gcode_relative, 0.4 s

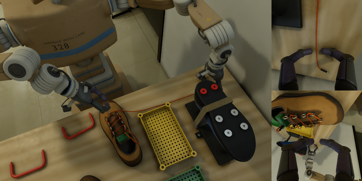R 469 29 147, 20 55 -81, -97 -3 -26, 13, tips 0 -15 130, 0 15 131. L 525 475 0, 14 -1 -99, -99 -7 -14, 21, tips 0 19 129, 0 -18 130. Base. Camera 802 29 794, -45 16 -88, 42 91 -5

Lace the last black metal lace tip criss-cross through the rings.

T1 G91 G1 X-0.5 Y-0.2 Z0.2 A0.0 B0.0 C0.0 S13.0
T2 G91 G1 X-0.6 Y0.0 Z-0.9 A0.0 B0.0 C0.0 S15.7
T2 M100 (thumb) 0.0 -4.1 0.8
T2 M100 (index) 0.0 4.2 0.3
